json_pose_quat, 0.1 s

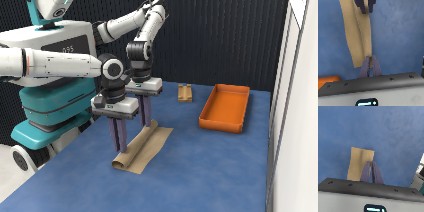R 460 -120 39, 0 -1 -100, -98 -19 0, 10. L 440 40 40, 1 1 -100, -98 -19 -1, 10. Base. Camera 939 -599 515, -50 73 -45, 84 54 -5
{"right": {"position": [0.460, -0.120, 0.039], "rotation": [0.002, 0.773, -0.635, 0.005], "gripper": 0.010}, "left": {"position": [0.440, 0.040, 0.040], "rotation": [0.006, -0.773, 0.635, -0.001], "gripper": 0.010}, "base": [0.000, 0.000, 0.000]}

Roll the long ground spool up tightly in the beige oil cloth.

{"right": {"position": [0.499, -0.112, 0.035], "rotation": [0.004, 0.773, -0.634, 0.003]}, "left": {"position": [0.479, 0.048, 0.034], "rotation": [0.004, -0.772, 0.635, 0.002]}}
